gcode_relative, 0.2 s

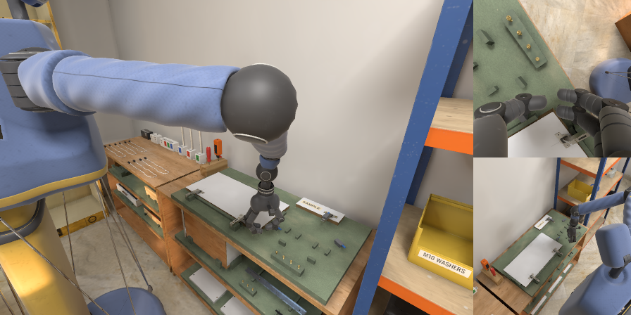R 629 -454 110, 0 2 -100, -90 43 1, 15, tips 0 -20 159, 15 17 160, -15 17 160. Base. Camera 133 -1008 751, 51 76 -40, 83 -56 -1

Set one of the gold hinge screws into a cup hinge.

G91 G1 X1.5 Y-37.2 Z-5.3 A-0.6 B0.0 C11.9 S13.0
M100 (thumb) 0.0 0.9 0.2
